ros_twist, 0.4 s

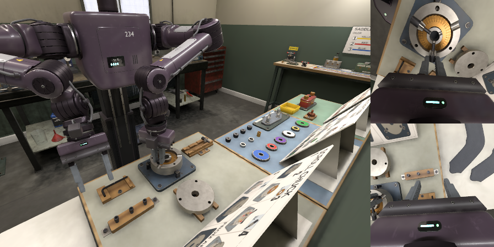R 450 -250 1002, 47 -3 -88, -7 -100 0, 60. L 428 -45 952, 1 0 -100, 87 50 0, 15. Base. Camera 859 -283 1375, -67 55 -49, 63 77 1

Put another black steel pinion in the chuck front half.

right_twist: {linear: {x: 0.000, y: 0.000, z: 0.000}, angular: {x: 0.00, y: 0.00, z: 0.00}}
right_gripper: {position: 0.060}
left_twist: {linear: {x: 0.002, y: 0.000, z: -0.017}, angular: {x: 0.00, y: 0.00, z: 0.02}}
left_gripper: {position: 0.000}
cmd_vel: {linear: {x: 0.000, y: 0.000}, angular: {z: 0.000}}
